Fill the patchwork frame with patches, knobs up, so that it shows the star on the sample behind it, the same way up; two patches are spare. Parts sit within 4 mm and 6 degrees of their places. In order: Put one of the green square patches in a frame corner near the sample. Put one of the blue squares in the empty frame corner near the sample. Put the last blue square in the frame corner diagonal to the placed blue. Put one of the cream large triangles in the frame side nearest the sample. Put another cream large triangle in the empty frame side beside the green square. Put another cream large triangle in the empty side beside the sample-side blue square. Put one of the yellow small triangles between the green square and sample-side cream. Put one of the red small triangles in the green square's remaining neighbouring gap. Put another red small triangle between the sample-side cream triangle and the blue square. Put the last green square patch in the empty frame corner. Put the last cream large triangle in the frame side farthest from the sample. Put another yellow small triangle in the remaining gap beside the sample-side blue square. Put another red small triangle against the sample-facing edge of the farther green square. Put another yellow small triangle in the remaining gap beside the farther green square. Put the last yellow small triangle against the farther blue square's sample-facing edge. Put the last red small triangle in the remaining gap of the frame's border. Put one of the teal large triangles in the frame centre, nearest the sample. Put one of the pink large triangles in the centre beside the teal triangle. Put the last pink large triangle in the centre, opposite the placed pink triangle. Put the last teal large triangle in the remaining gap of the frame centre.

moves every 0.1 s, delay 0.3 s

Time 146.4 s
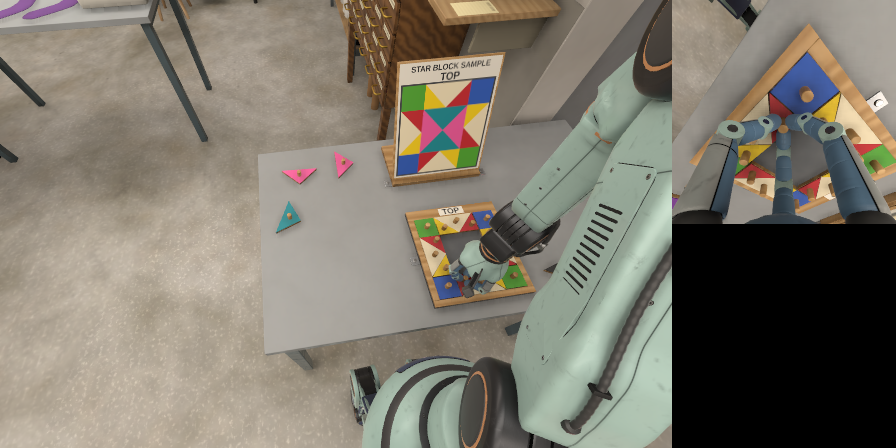C560 R578673312500600500461500592007t500488646i509505646m490505646e568524299 E492560

R500488501t500489500i511506500m491506500
R498478500t500492500i509505500
R494471501500498500500i506504500m495503500
R483475507500494500500i502501500
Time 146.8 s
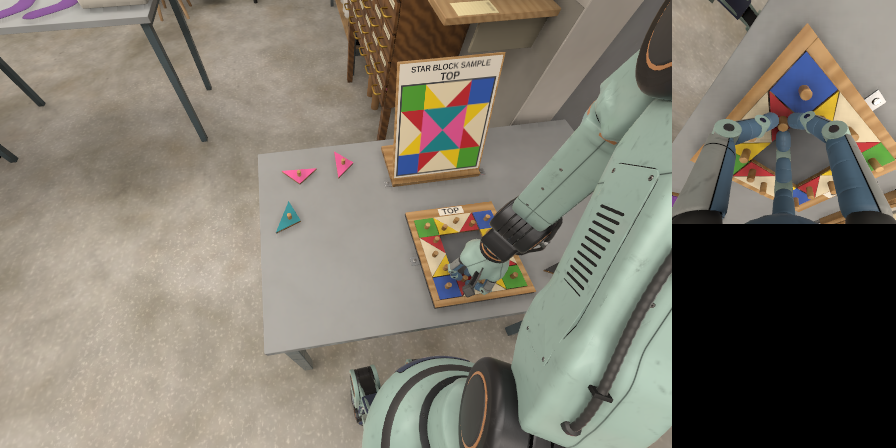C560 R578671312500600500460500592016t500483646i513507646m486507646e568524298 E492560

R470484513499491500500
R458492518499488500500
R451497521500485500500
R446500522500484501500
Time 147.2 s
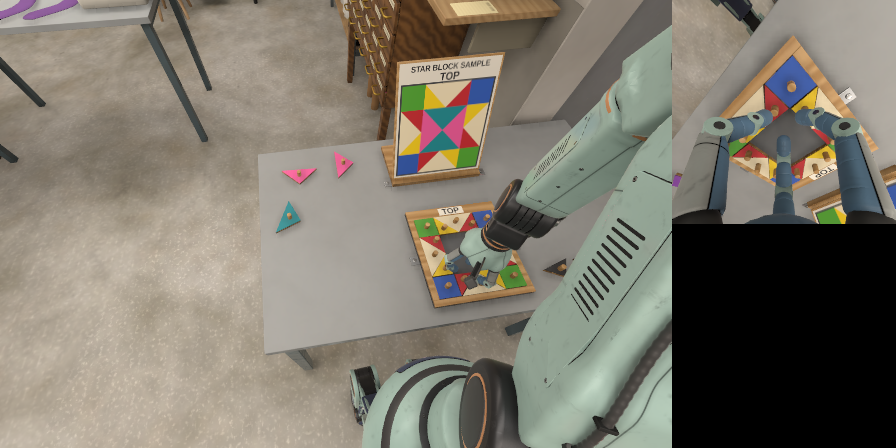C560 R574662314500600501457499590031t500476646i520512646m480511646e562516289 E492560

R445500523500484501500
R446500523500484501500
R447500523501484501500
R446501522501484501500
